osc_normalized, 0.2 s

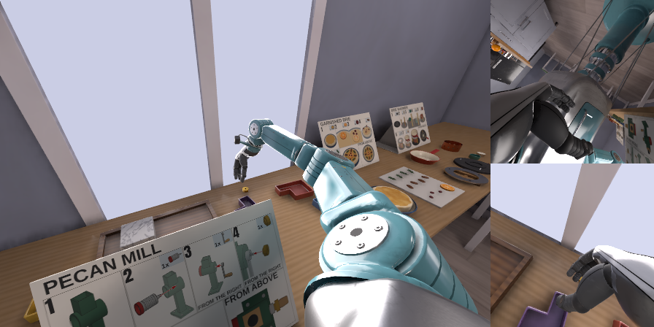R 500 -606 129, -11 42 -90, 78 -53 -34, 39, tips 15 20 125, 21 73 125, 4 74 125. L 232 221 148, 8 -100 0, 95 8 29, 70, tips 15 -4 124, 21 -90 126, 4 -89 125. Base. Head -58 29. Camera 139 -77 553, 47 -74 -49, -85 -53 0

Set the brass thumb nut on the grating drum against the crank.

[0.019, -0.069, -0.059, -0.109, -0.036, 0.042, 0.07, 0.001, -0.021, 0.000, 0.000, 0.017, 0.000, -0.003, 0.018, 0.002, 0.000, 0.000, 0.000, 0.000, 0.000, 0.000, -0.48, 0.000, 0.000, 0.000, 0.000, 0.000, 0.000, 0.000, 0.000, 0.000, 0.000, 0.000, 0.000, 0.000, 0.000]
